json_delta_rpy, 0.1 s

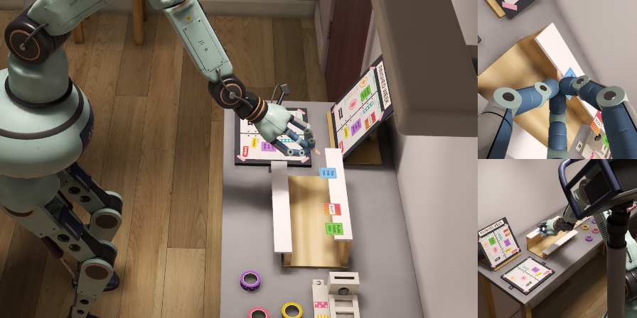R 622 -185 157, 77 -4 -63, 27 -89 38, 1, tips 0 -7 147, 9 5 147, -7 4 147. Base. Camera 421 -1556 1467, 2 71 -70, 100 0 4

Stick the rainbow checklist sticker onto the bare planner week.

{"arm": {"position": {"x": -4.9, "y": 23.7, "z": -1.5}, "rotation": {"roll": 0.2, "pitch": 2.2, "yaw": 0.5}, "grip": 0.00}}
